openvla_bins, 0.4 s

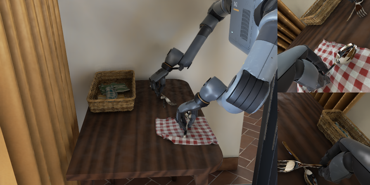R 104 4 1521, 4 92 40, -95 16 -27, 0, tips 15 40 123, 24 49 124, 6 45 63, -14 43 56. L 210 139 1215, 4 92 40, 91 13 -38, 2, tips 17 -38 124, 24 -56 125, 6 -57 124, -13 -51 122. Base. Camera 648, -4 -92 -40

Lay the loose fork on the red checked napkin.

139 124 134 129 153 139 0 128 128 128 128 128 128 128 128 128 128 128 128 130 127 126 127 121 124 0 128 128 128 128 128 128 128 128 128 128 128 128 128 128 128
